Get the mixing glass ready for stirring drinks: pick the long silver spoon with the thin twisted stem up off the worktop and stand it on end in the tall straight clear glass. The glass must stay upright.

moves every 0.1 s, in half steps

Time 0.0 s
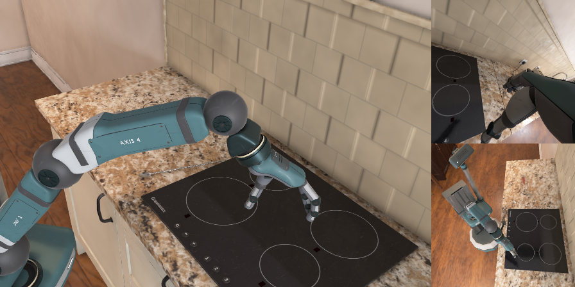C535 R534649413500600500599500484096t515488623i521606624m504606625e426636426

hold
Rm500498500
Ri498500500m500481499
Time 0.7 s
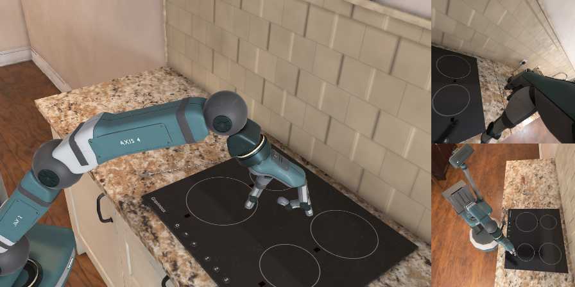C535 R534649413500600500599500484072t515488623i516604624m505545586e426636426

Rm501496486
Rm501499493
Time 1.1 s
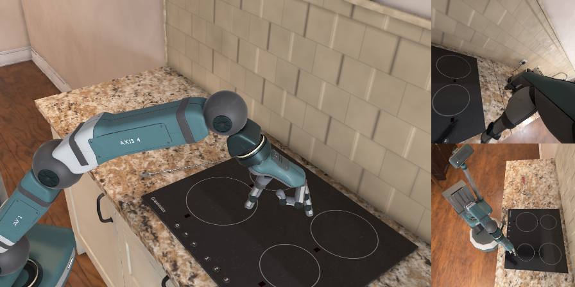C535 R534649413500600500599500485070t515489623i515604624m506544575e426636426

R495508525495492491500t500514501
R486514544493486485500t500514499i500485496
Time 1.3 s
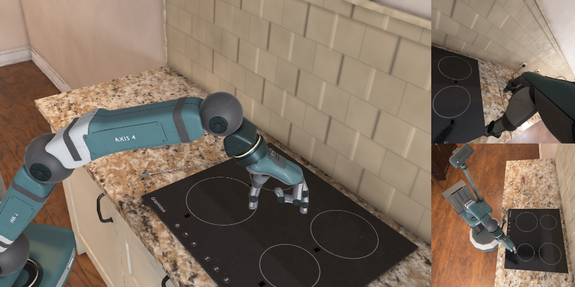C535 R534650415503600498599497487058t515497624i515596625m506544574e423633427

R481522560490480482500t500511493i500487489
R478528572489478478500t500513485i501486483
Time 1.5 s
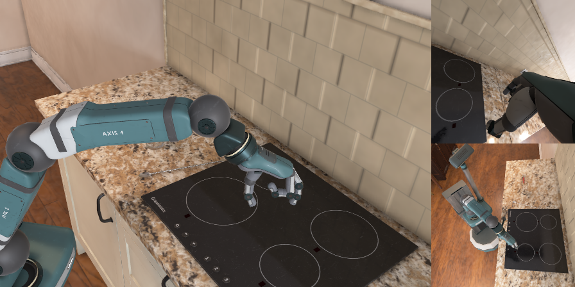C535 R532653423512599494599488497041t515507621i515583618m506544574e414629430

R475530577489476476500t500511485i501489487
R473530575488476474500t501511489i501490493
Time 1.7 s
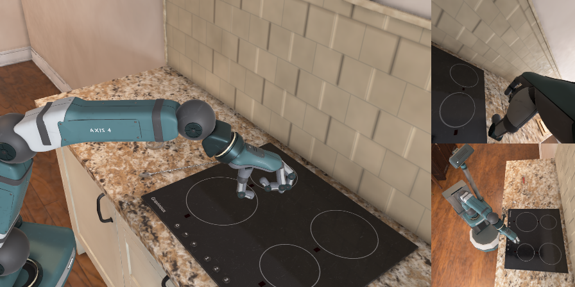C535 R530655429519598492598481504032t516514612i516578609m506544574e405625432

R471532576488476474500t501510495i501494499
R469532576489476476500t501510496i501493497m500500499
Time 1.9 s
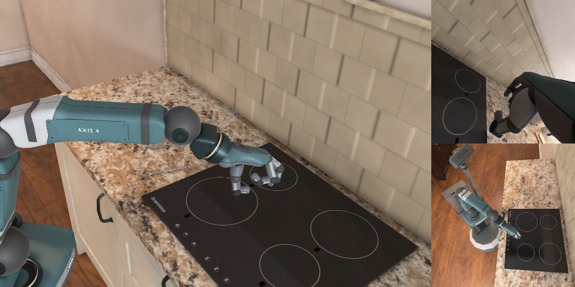C535 R528658436530595490595472514024t516519607i516573608m506544574e397623434

R467532575490476476500t501504499i501496500m500500501
R466534573490478474500m500500501
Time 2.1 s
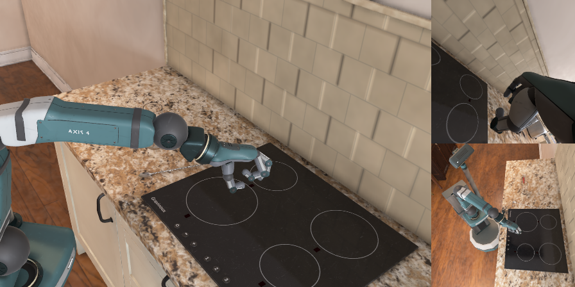C535 R524662446542590489589462525017t517524606i517569607m506544574e390622434

R464534572490478474500i500499501
R462534573490478474500t500501500i500499500
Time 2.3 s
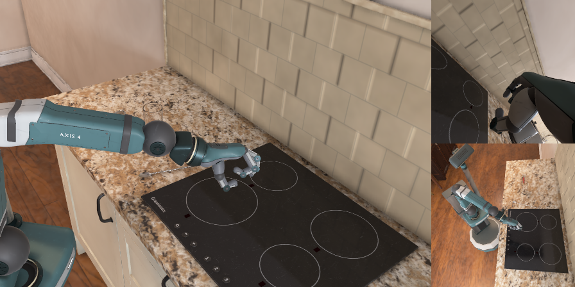C535 R520666453551585489582455534017t517524606i517569608m506544575e385622434

R462534573490478474500t500508497i501490496m500500497
R464536572489478472500t500501500i500499500m500500499
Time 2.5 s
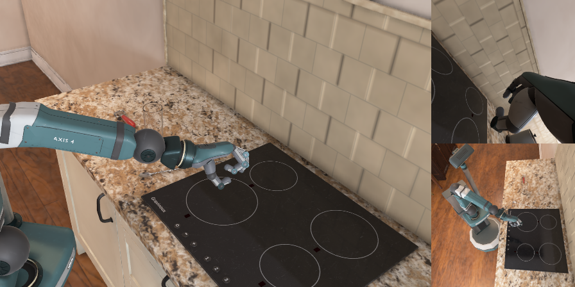C535 R516669460561579490574448542011t517527605i518564606m506544573e380622434

R464536572491478471500t500500501i500502501
R462538573491478471500i499505502
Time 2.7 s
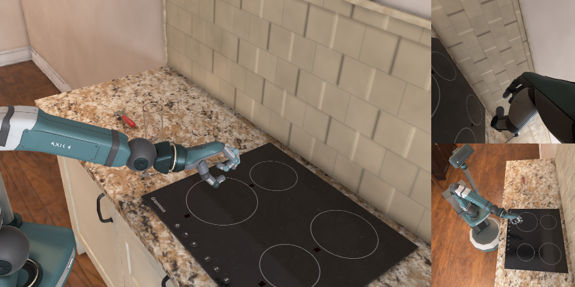C535 R514672466567574492567444548013t517527606i518566607m506544573e378622433

R462538573491480471500m500500501
R462540574490478474500
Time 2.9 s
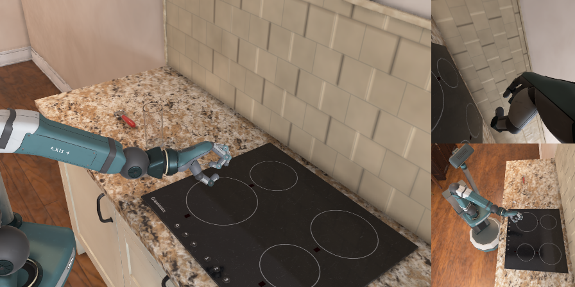C535 R509677475577564496554438557015t517526607i517568608m506544574e378622433

R460542581489478478500
R461542585484476488500
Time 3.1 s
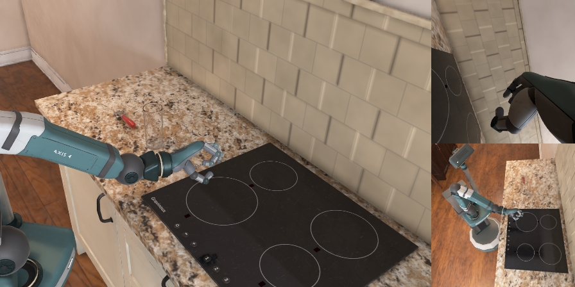C535 R505681484582558500545437564015t517526607i517568608m506544574e380622433

R464542586478476503500
R470538585476478510500
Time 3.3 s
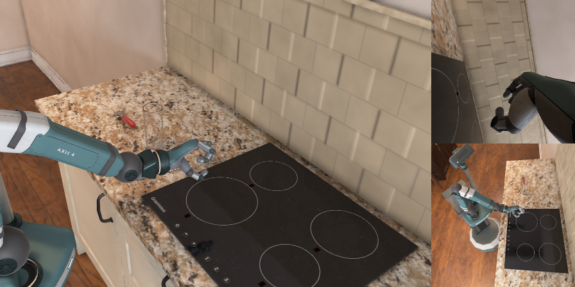C535 R501686492581559501540444573015t517526607i517568608m506544574e382622434

R473534582475478514500
R476532579474478516500
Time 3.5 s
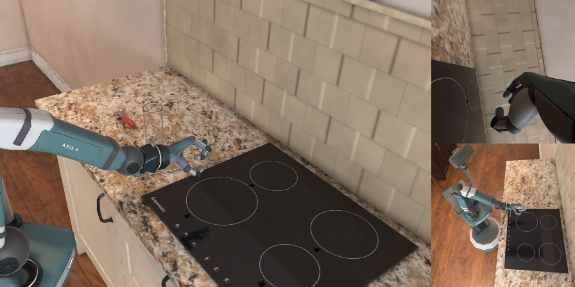C535 R498690501578563501537454581015t517526607i517568608m506544574e384622436

R478530578473478515500
R480530579473478515500
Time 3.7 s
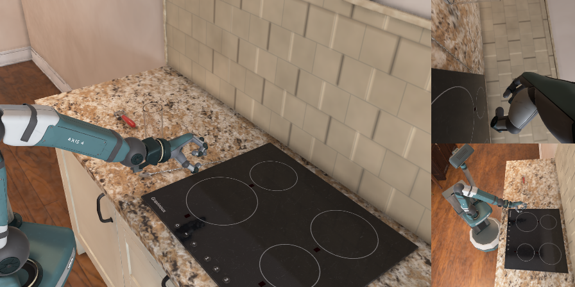C535 R496693508574567500532464588015t517526607i517568608m506544574e386622438

R483530581473478515500
R481530581475478514500
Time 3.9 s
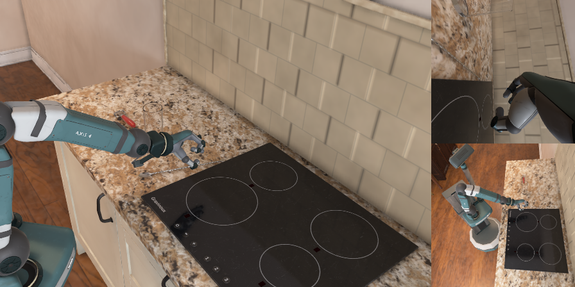C535 R495696515571570499528472592015t517526607i517568608m506544574e390623441

R481532581474478512500
R479534580474478512500
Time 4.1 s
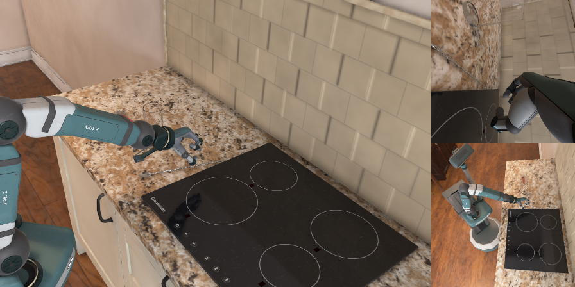C535 R493699523568573498521483596015t517526607i517568608m506544574e393624445

R476538579474478512500
R476548570476480511500
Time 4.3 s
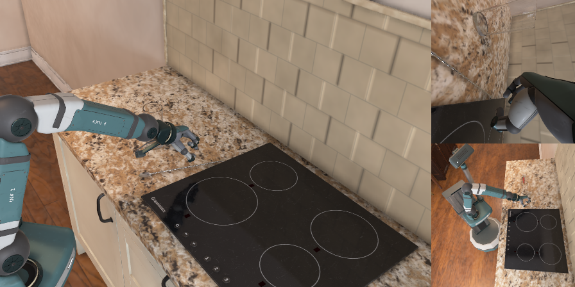C535 R490705533565576496512496599015t517526607i517568608m506544574e397625450

R478560559478482511500
R485562538485488507500
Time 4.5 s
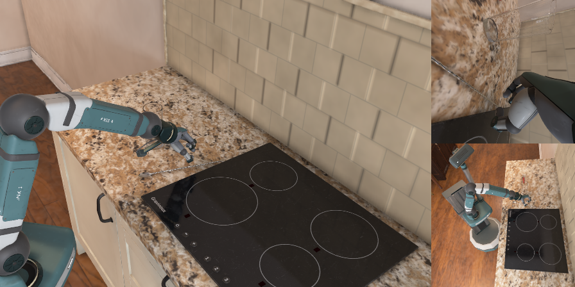C535 R489710537563578494507502600015t517526607i517568608m506544574e401627455

R491554518493494504500
R497534505
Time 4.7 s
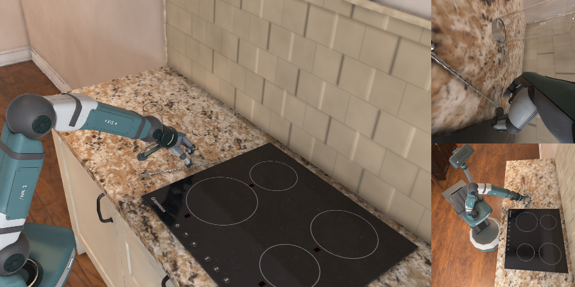C535 R488716539562578493505505600015t517526607i517568608m506544574e403629458

hold
R498502501
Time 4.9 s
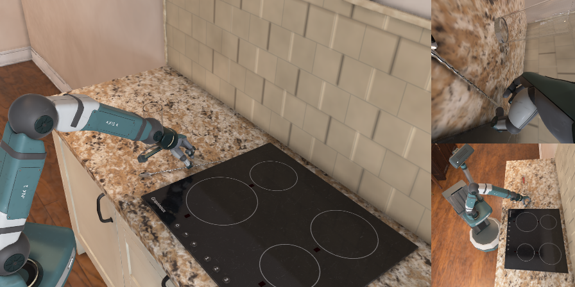C535 R488718539561579493505506600015t517526607i517568608m506544574e404629459

hold
hold
R500502500
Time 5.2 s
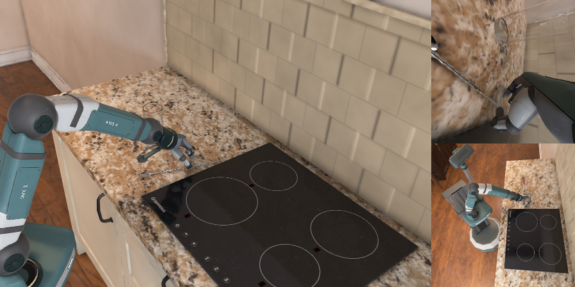C535 R488718539561579493505505600015t517526607i517568608m506544574e404629459

R502506499
R502510499
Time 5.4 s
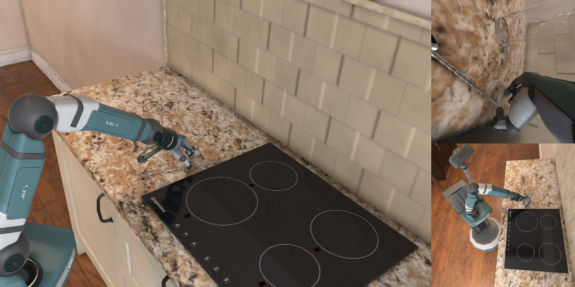C535 R488718539561579493505505600015t517526607i517568608m506544574e404629459

R502512499
R501512497
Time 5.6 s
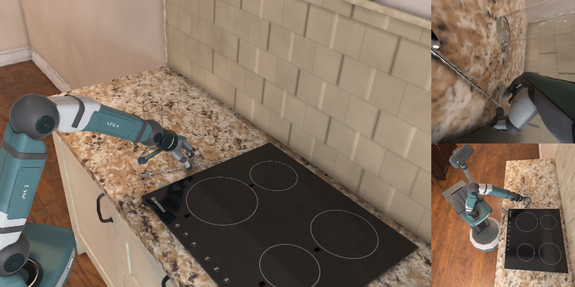C535 R488719539561579493505505600015t517526607i517568608m506544574e405630459

R501510497
R500510500
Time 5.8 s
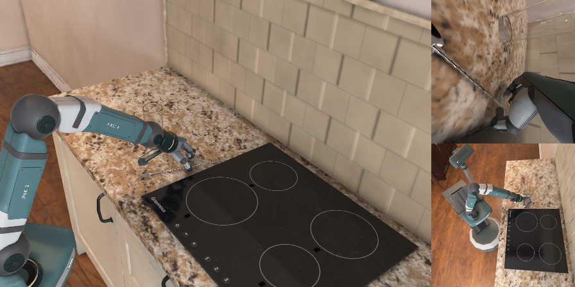C535 R488721539561579493505505600015t517526607i517568608m506544574e405630460

R500512500
R500512500
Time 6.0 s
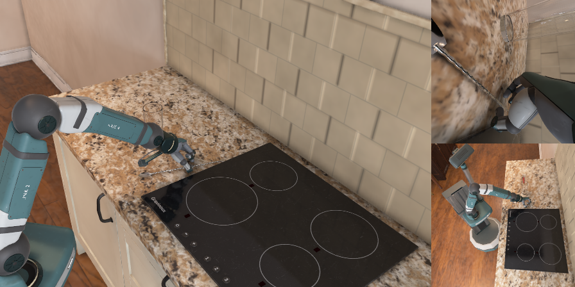C535 R488722539561579493505505600015t517526607i517568608m506544574e406630460

R500510500
R499510498
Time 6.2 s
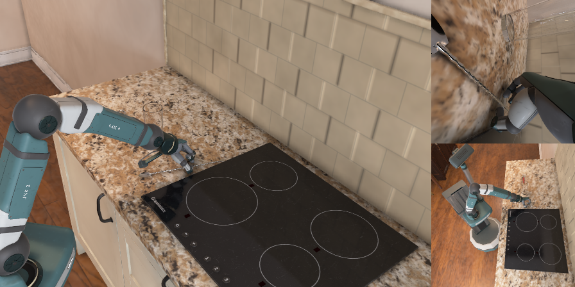C535 R488722539562578493505505600015t517526607i517568607m506544574e406630461

R500500500500500500500
hold
hold
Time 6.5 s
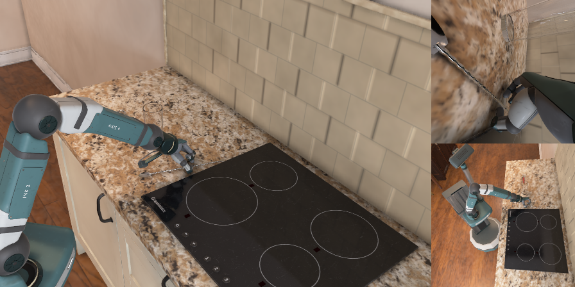C535 R488722539562578493505505600015t517526607i517568608m506544574e406630460

Ri500501501
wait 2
R499502498t500505500i500495501
R499504498498500501500i500495500
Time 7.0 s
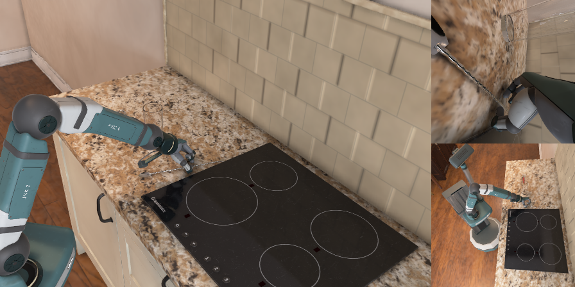C535 R488722539562578493505505600012t517528607i517567608m506544574e406630460

Ri501495500
Ri501494500
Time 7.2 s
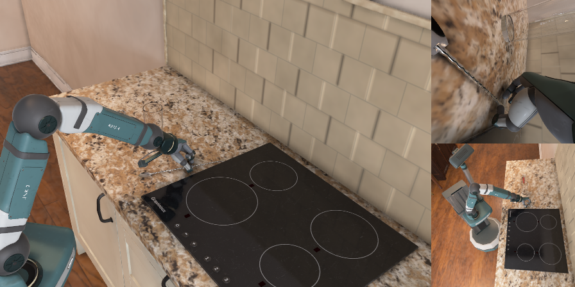C535 R488722539561579493505505600008t517530607i518564608m506544574e406630460

hold
R500504500t500502499i500495500
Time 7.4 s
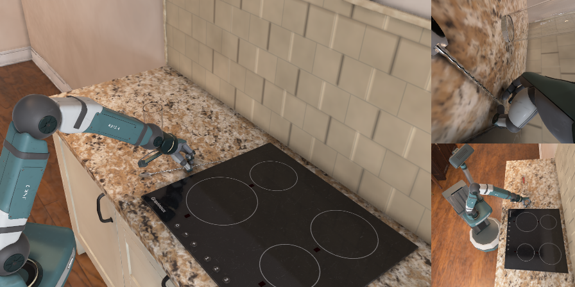C535 R488722539561579493505505600006t517531607i518561608m506544574e406630460

R490504509499500504500t500502499i500495500
R479504519500500506500t501503500i501495500
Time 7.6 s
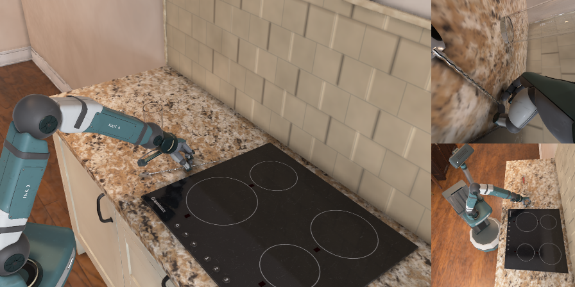C535 R487722541560580493505505600003t517533606i518558607m506544574e406630461

R469504522500502513500t501503500i501496500
R466504519501506516500t500503500i500496500
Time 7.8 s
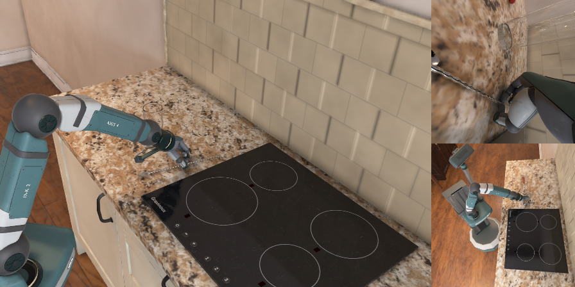C535 R483722543556583492506505600000t518534606i519555607m506544574e405630461

R465504515502510520500t500503500i500496501
R465504515500512521500t500499500i500499501
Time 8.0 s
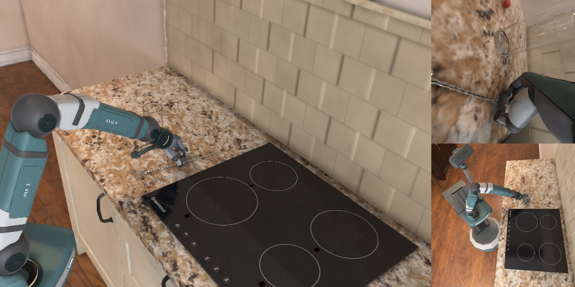C535 R479723544549587491509505599000t517535607i519553607m506543574e404630462

R468504512501514523500t501501499m500500499
R469504509503516522500t501503498i500500499m500500497
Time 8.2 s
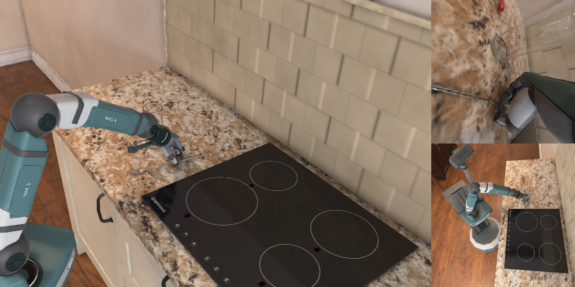C535 R477723545544589489513505599000t517534607i519552607m506543574e404630462

R469504509504516520500
R471504507504518520500t501504498i500498499m500500497
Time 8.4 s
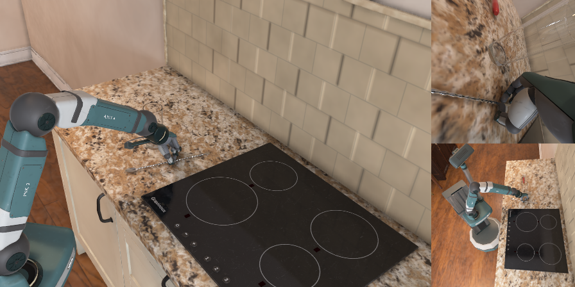C535 R472723546535593488520505598000t517535606i519553606m506544572e403630463

R474504504505522522500m500500497
R475504501505522522500m500500497
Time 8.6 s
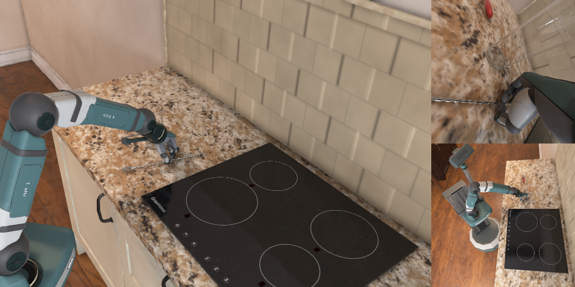C535 R470723547528595487525505597000t517535606i519553606m506544570e403630463

R475504499506524519500m500500497
R477504499508526519500
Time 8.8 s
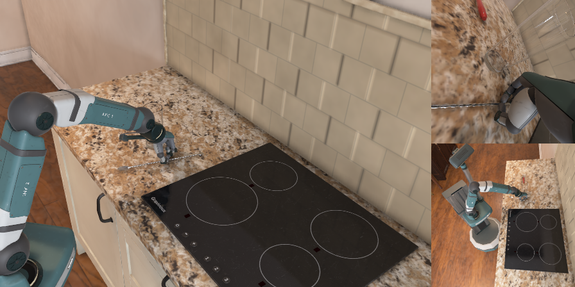C535 R467723547518598488535505593000t517535606i520551605m506544568e402630463

R478504496508528520500
R479504494508528520500
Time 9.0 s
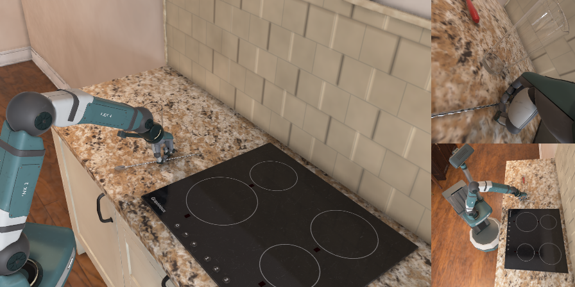C535 R465723546512599489542505591000t517535606i520551605m506544567e402630462

R481504491510530518500
R482504489510530518500
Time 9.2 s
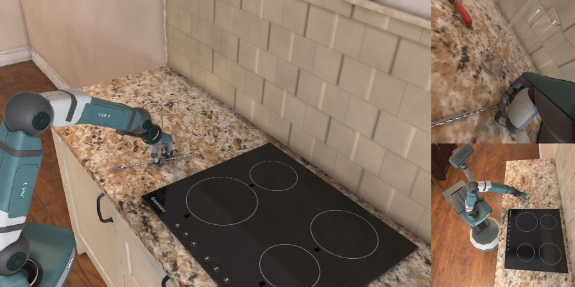C535 R462723546505600492551505586000t516535606i520550604m506544567e401629461

R488504489509524514500
R493504492505514509500
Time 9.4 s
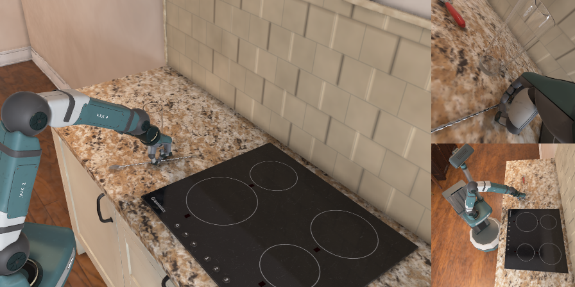C535 R461724545498600495559505580000t516535607i520550604m506544567e400628460

R497504497501508504500
hold
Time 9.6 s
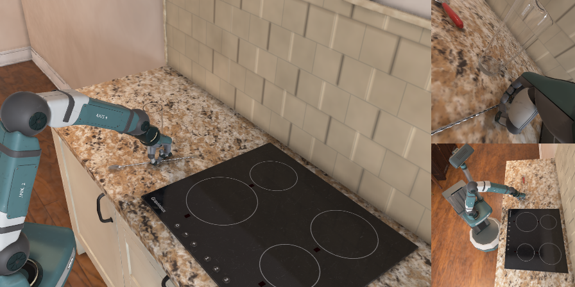C535 R460724545497600496561505579000t516535607i520550604m506544567e400628460

hold
R499502498
R499500498t502500500i499506503m500500501
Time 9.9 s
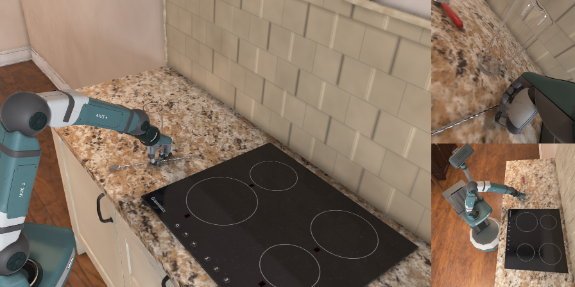C535 R460723545497600496561505579000t516535607i520550604m506544567e400628460

R499498498t501494499i497515504m500500505
R500496500t501489500i497521503
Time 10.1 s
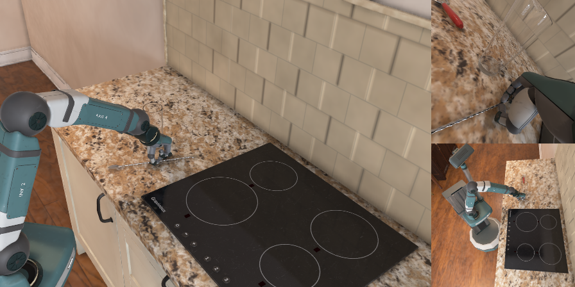C535 R460723544497600496561505579000t516534607i520552604m506544568e400628459

R500496500500500500500t500488500i497520502m500500505
R500494500t500491500
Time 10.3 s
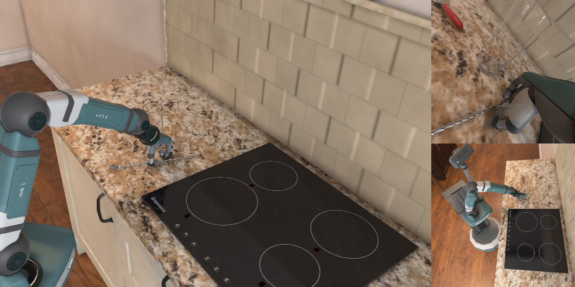C535 R460723544497600496561506579013t516527606i517566607m506543572e400628459

R500492500t500496500i499504500m500500502
R500494500
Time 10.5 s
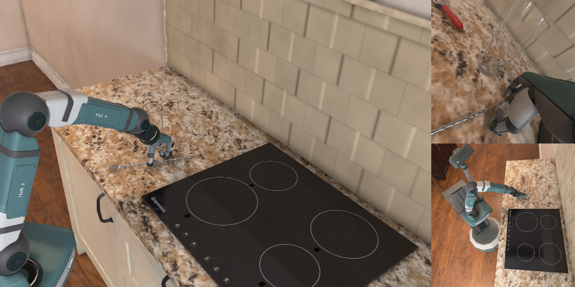C535 R460722544497600496561505579022t516521607i517573607m506543574e399628459

R500496500
Ri500499500
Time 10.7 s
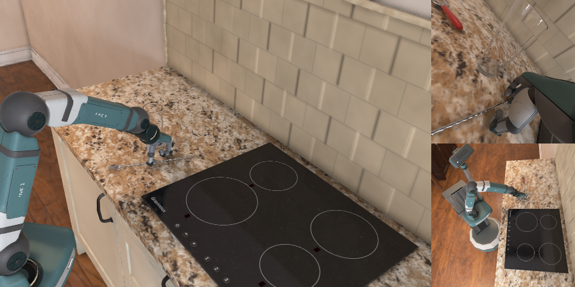C535 R460722544497600496561505579022t516521607i516573607m506543574e399628459

hold
hold
